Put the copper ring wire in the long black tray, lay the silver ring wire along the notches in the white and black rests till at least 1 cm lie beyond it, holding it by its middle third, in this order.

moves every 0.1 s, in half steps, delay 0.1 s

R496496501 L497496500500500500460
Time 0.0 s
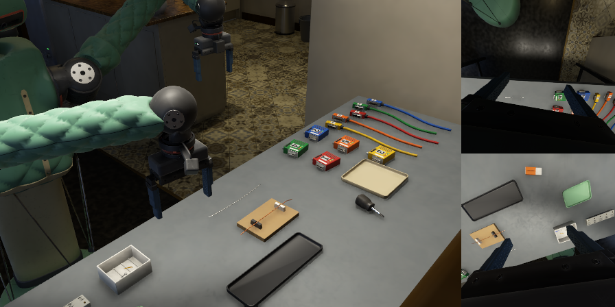C530 R468641444500600500419500441110e342603440 L480632604500600500581500559110e428576720

L500500492500500500460
L504506479500502500460
L511514460500506500460
L519520442500512500466
L526526429500520500500
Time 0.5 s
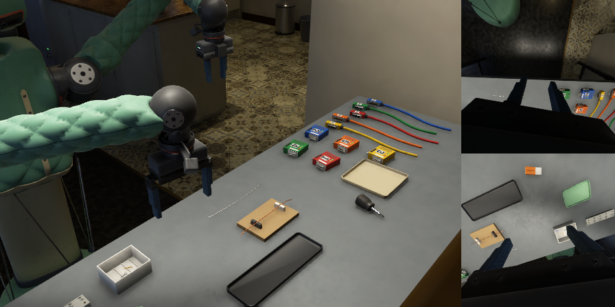C530 R468641444500600500419500441110e342603440 L483634598500600500583500556033e434577717

R497498500 L527526422499530499500
L524526422499534499500
L523524427499532499500e592552434
L520522435500528500500e586564437
L517518443499524499500e574560444
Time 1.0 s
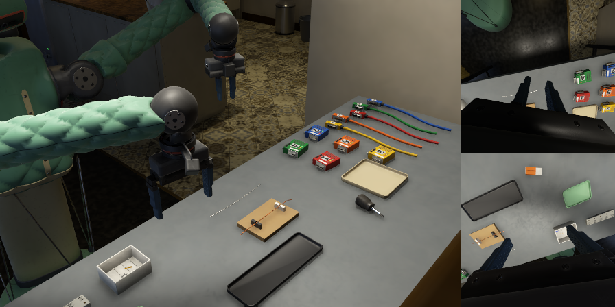C530 R468641444500600500419500441110e342603440 L490642578500600501595500532030e458588702

R497496503 L516518451499522499500e550518445
R497496503 L514516452499522499500e523456444
L516518445500524500500e510414428
L517518438499526499500e510412417
L523522432499528499500e523442412
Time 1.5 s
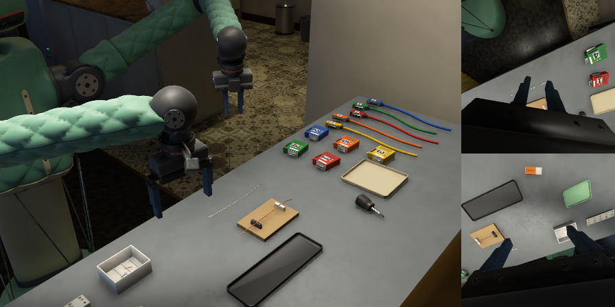C530 R468641444500600500419500441110e342603440 L496648563500600501599500511030e467585688

R499498501 L526524429497530500500e533468411
L527528425499534501500
L527528422499536499500
R496496501 L527528419499536499500
L527526417499536499500
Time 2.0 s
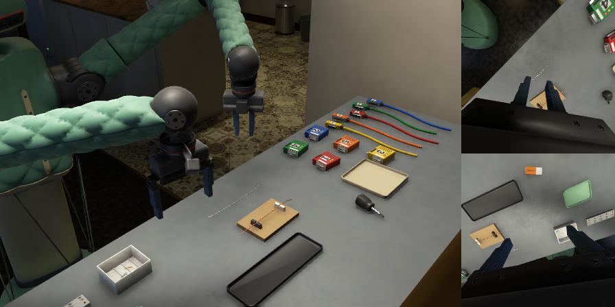C530 R468641445500600500419500441110e342603440 L503656543500600501598500481030e473574666

L527526417499536499500
L527528414499536499500
L527528417497536500500
L529530415497536500500
L530530417499536499500
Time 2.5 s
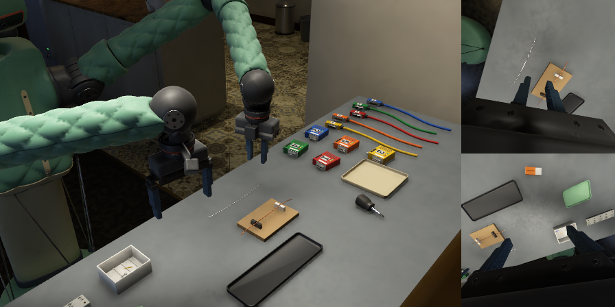C530 R468641444500600500419500441110e342603440 L512664520499600501586501449030e480572641

L529534418499532499500
L526544421499528499500
L519552439499518499500
L511554460499508499500
L506546480
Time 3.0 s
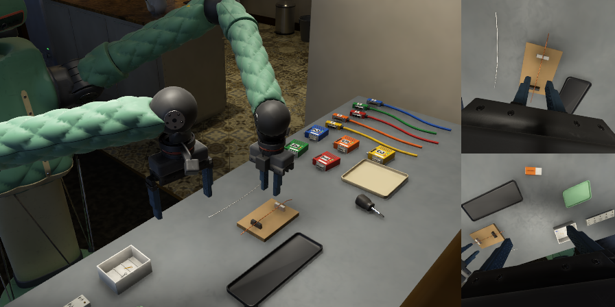C530 R468641444500600500419500441110e342602440 L519677501499600501572501431030e485577618

L500530494
L496514501
L496502501
hold
hold
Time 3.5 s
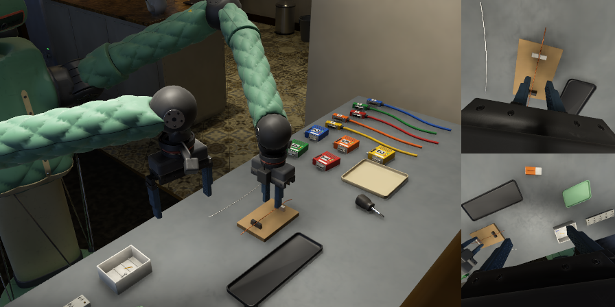C530 R468641444500600500419500441110e341602440 L519684499500600500572500430030e486580613

L497496500
hold
hold
hold
L496494501
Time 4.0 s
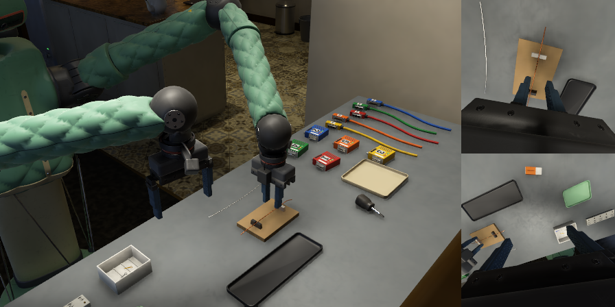C530 R468641444500600500419500441110e342602440 L519684499500600500572500430030e486580613

L494492503
hold
L496494501
hold
hold
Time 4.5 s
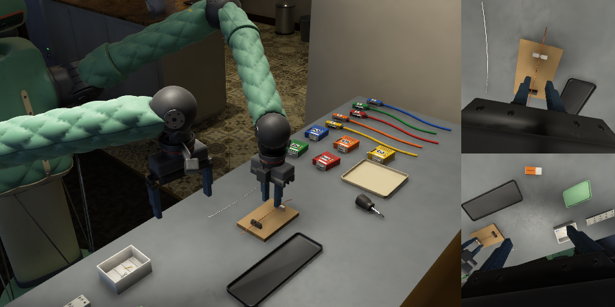C530 R468641444500600500419500441110e341602440 L519683499500600500572500430030e486580614

L494506503500502500488
L491518506
L493530507
L493534507
L493528504
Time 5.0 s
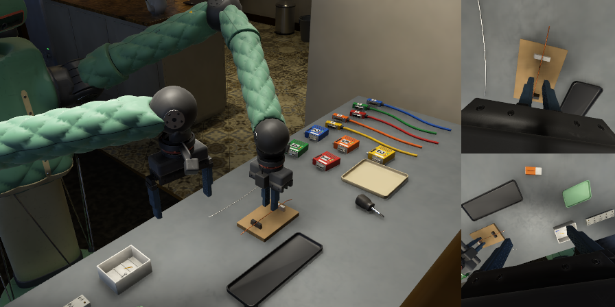C530 R468641444500600500419500441110e342602440 L518688500500600500571500430018e487581614

L496520501e504512473
L497514503500500497500e503510472
L497510500
L497504500
hold
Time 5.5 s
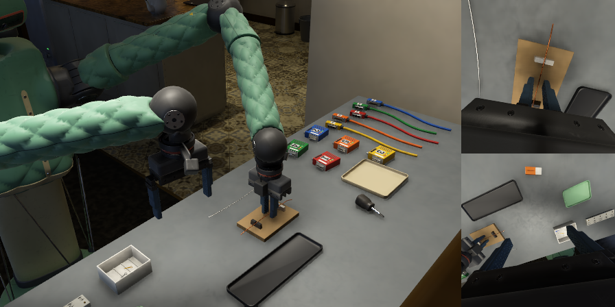C530 R468641444500600500419500441110e341602440 L518694500501600500571500430018e487582612

hold
hold
L496496501500500500497
hold
L499496501500500500497
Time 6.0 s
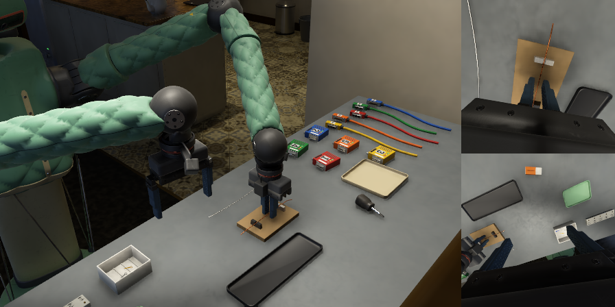C530 R468641444500600500419500441110e341602440 L518694501501600500571500430015e487582612

hold
L496496501500500500497
hold
L497494500500500500497
hold
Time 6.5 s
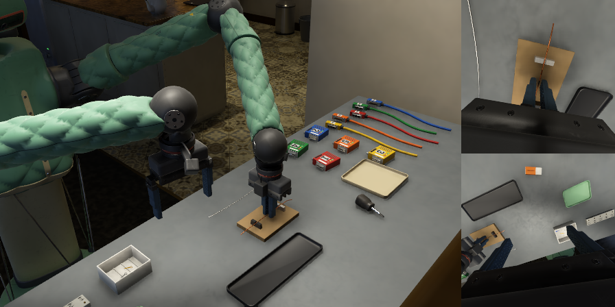C530 R468641444500600500419500441110e341602440 L518694501500600500571500430004e487582612

L499494501500500500497
L497488503
L496478501
L496468501500498500500
L496462501
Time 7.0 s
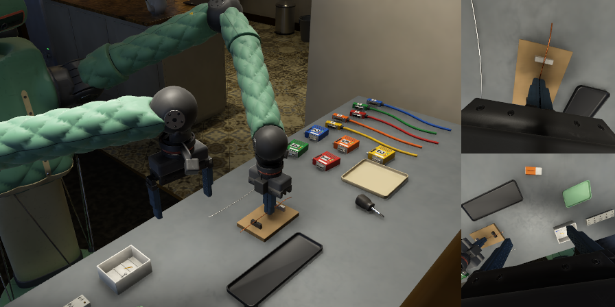C530 R468641444500600500419500441110e341602440 L518691501500600500571500430000e487582613

L497462500
L499470501
L499484501
hold
hold
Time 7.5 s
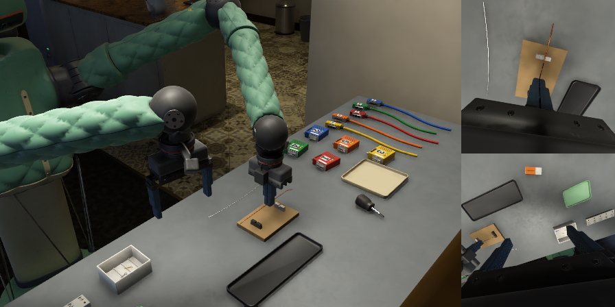C530 R468641444500600500419500441110e342602440 L518685501500600500572500430000e486580614

L496496501
hold
L497496489
L499496470
L499496445499500499500
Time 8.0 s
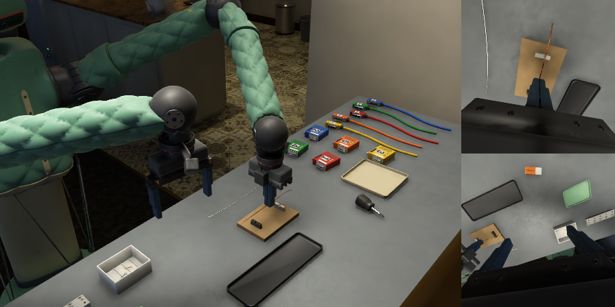C530 R468641444500600500419500441110e341602440 L518685499500600500572500430000e486579614

L499496425496502496500
L499496411494502494500
L500496401494502494500
L502496397494502494500
L500498395493502493500
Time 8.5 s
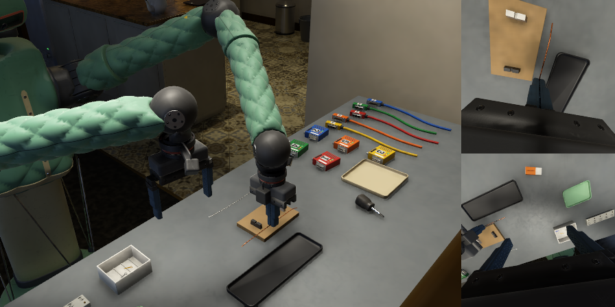C530 R468641444500600500419500441110e342602440 L518685476503600497571495429000e484581595

L500514412494500494500
L497534426494500494500
L500544458
R497496503 L499540482
L499528499
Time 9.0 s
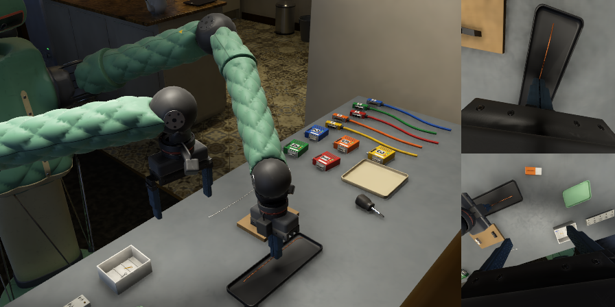C530 R468641444500600500419500441110e342602440 L519693458507600493570490429000e482587576

L499518501
L497508500
hold
hold
R497498500
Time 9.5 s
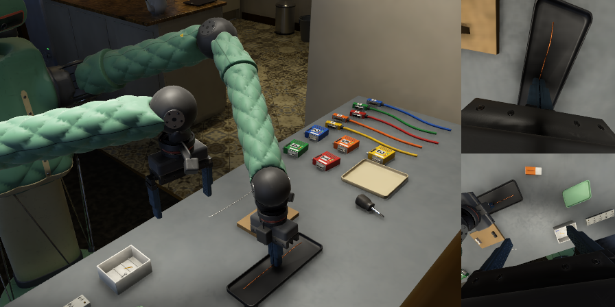C530 R468641444500600500419500441110e341602440 L519697457507599493570490429000e482590574

hold
hold
hold
L496496501500500500518
hold
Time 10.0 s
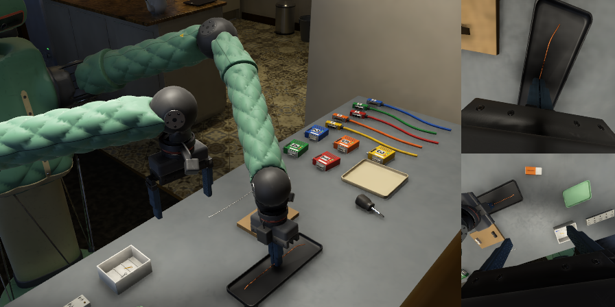C530 R468641444500600500419500441110e342602440 L519697457507599493570490429000e482590574

hold
L499496501
L499496501
L499484501
L496468501
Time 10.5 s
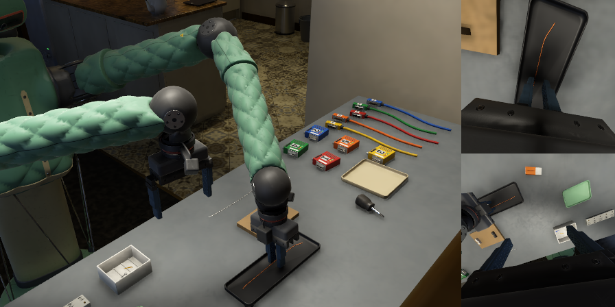C530 R468641444500600500419500441110e342602440 L519697458507600493570490429018e482590574

L493446510
L489434523
L480444551501502501500
L471464576503502503500
L467484592503500503500
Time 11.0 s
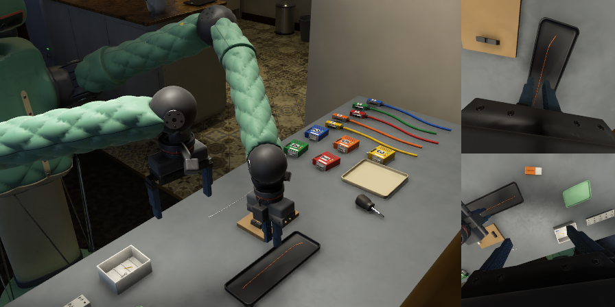C530 R468641444500600500419500441110e342602440 L516685465506600493570491429018e482583582

R499498501 L464494597503500503500
L463498599504500504500
R497496500 L463498599506500503500
L463496596506500503500
L463496596504502504500
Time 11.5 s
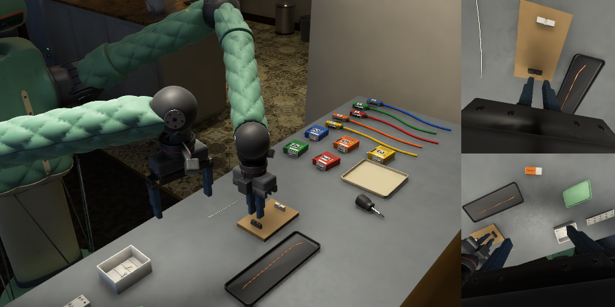C530 R468641444500600500419500441110e342602440 L507684491504600496570494429018e485578607

L463496596504502504500
L464500600e501506572
L466506593506500503500e501510564
L466514588e503520559
R496498499 L476530564503500503500e507526533
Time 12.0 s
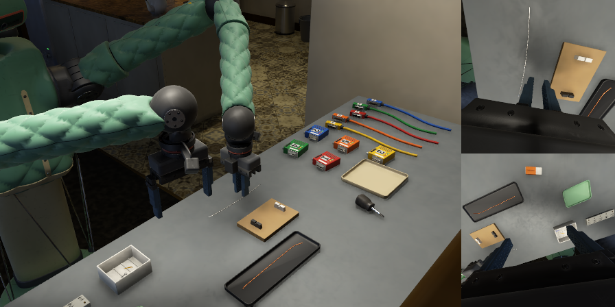C530 R468641445500600500419500441110e342602440 L498685516501600499569498428018e485578631

L486544537e511526503
L493542516
L494532506
L496512501
L496500501
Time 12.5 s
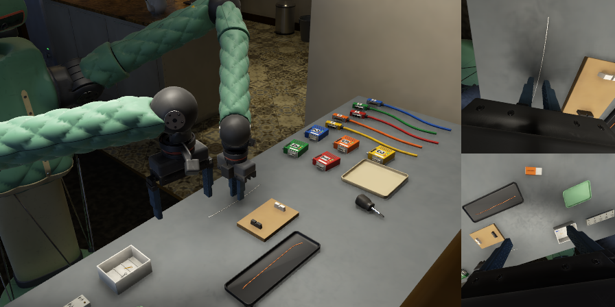C530 R468641444500600500419500441110e342603440 L496695523500600500569500428018e486582637

hold
L499496501
hold
hold
hold
